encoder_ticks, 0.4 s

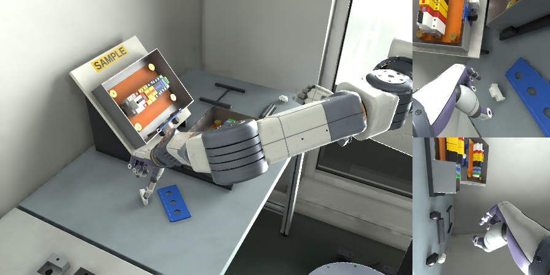R joints 22 43 -83 132 -61 -79 33, 429 -119 135, 83 -41 -37, 55 72 43, 17, tips 15 24 124, 15 69 126, 7 43 74, -10 41 66, -22 39 59. L joints 91 72 -124 96 35 -27 30, 567 471 63, 19 41 -89, -90 44 1, 53, tips 15 0 125, 15 -93 126, 6 -44 74, -10 -40 66, -21 -39 60. Torso joints 729. Base. Camera -140 972 837, 55 -60 -59, -73 -68 0
2298,2533,1108,3545,1358,1154,2419,17,15,24,124,15,69,126,7,43,74,-10,41,66,-22,39,59,3080,2870,643,3142,2445,1743,2394,53,15,0,125,15,-93,126,6,-44,74,-10,-40,66,-21,-39,60,729,0,0,2048

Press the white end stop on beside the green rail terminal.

2297,2532,1108,3543,1356,1154,2420,17,15,24,124,15,69,126,7,43,73,-10,41,66,-21,39,59,3101,2861,629,3034,3026,1823,1944,54,15,0,124,15,-94,126,6,-43,73,-10,-40,65,-21,-39,60,730,0,0,2048
